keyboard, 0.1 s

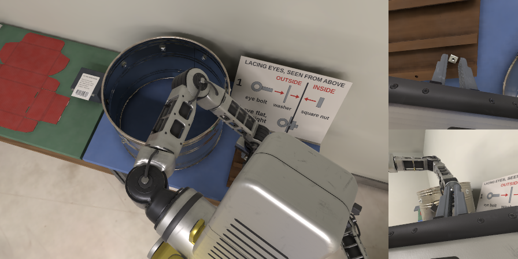R 369 901 243, -60 -50 63, 73 0 69, 6. L 212 1076 366, 0 100 -1, -81 1 58, 21. Base. Camera 1117, 1 91 41, 100 -1 0

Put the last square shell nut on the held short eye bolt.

R> x6 L> a1 f6 e1
